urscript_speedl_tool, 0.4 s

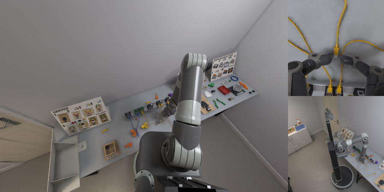R 252 988 419, 0 100 0, -90 0 -44, 17, tips 0 -22 158, 30 125 156, 0 19 160, -30 125 156. Base. Camera 1043, 0 83 56, 100 0 0

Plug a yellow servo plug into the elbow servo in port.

speedl(in_tool([0.026, 0.000, 0.087, 0.01, -0.02, -0.24]), a=5)
rq_move(226)
set_thumb([0.000, 0.000, 0.000])
set_index([0.000, 0.000, 0.000])
set_middle([0.000, 0.000, 0.000])
set_ring([0.000, 0.000, 0.000])
set_base([0.000, 0.000, 0.000])
